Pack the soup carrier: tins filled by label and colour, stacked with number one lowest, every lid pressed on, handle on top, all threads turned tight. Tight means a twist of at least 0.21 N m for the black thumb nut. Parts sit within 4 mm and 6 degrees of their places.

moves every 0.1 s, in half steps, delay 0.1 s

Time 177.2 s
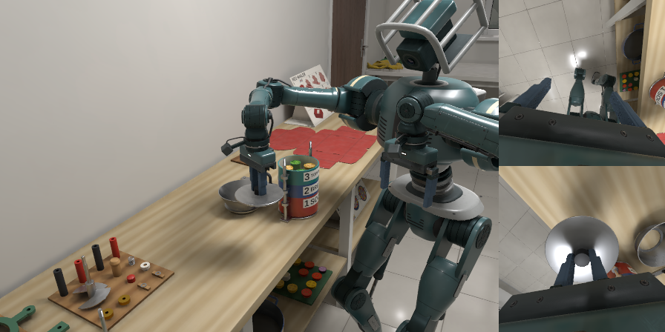C524 R503628505499600499447501585027e513580579 L590619467500600500445500583110e641579414

R526426533501510498500
R518450523501508498500
R509474511
hold
hold
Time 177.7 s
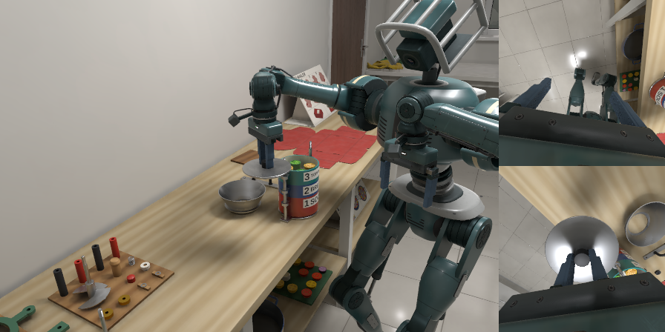C524 R508613511500600499452501588027e515572585 L590619467500600500445500583110e641579414

hold
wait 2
B494497500
B483492500
B471487500
B461482500
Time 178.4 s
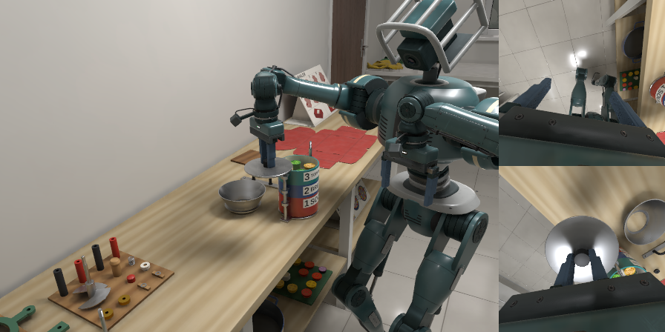C524 R510614515500600500452500588027e516572588 L592619471500600500445500583110e643579417

B453478500
B447475500
B443473500
B441473501
B444474501
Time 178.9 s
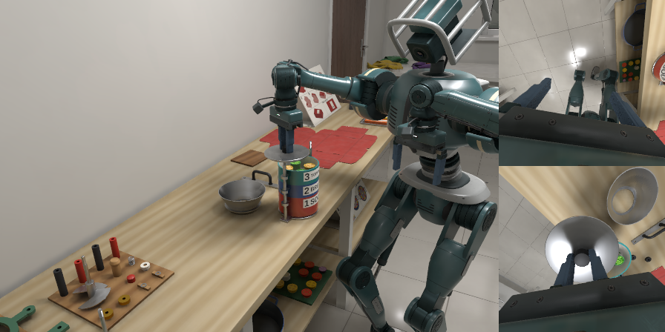C524 R528613544500600499452501588027e535572618 L610619500500600500445500583110e661579447

B449476500
B456479500
B465484500
B475489500
B487494500
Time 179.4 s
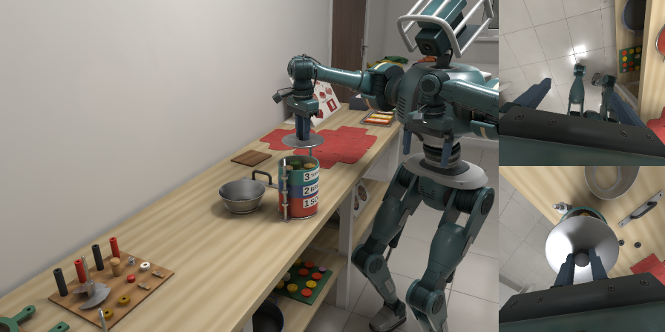C524 R540613564500600499452501588027e546572637 L622619521500600500445500583110e672579466

hold
hold
hold
hold
hold
